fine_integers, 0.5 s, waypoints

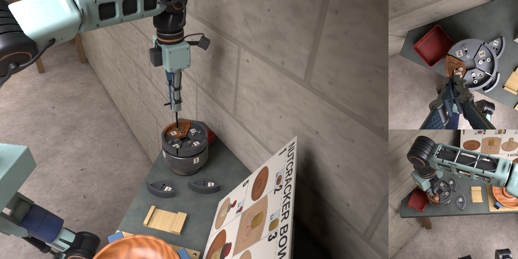R 495 284 189, 1 0 -100, 57 -82 0, 4. Base. Camera 670 -415 674, -14 77 -62, 99 16 -1
49535,28402,18907,29966,9364,90,364,0,0,0

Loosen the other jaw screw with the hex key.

49732,28434,18907,20697,23647,62,0,1,17,1
